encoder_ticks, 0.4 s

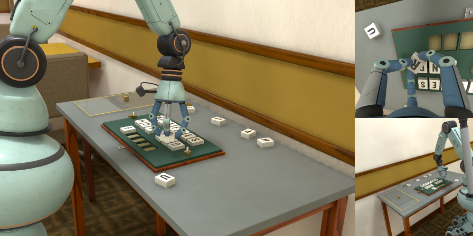R joints 22 21 125 -13 36 -50, 286 -179 74, -22 -12 -97, 75 61 -24, 26, tips 0 -12 140, 24 5 145, -26 6 145. Torso joints 240. Base. Camera -435 -941 498, 66 67 -34, 71 -71 0
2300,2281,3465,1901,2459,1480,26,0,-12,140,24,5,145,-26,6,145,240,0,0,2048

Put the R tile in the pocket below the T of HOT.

2097,2247,3541,1857,2408,1443,11,0,3,130,-15,-8,118,14,-7,118,240,0,0,2048
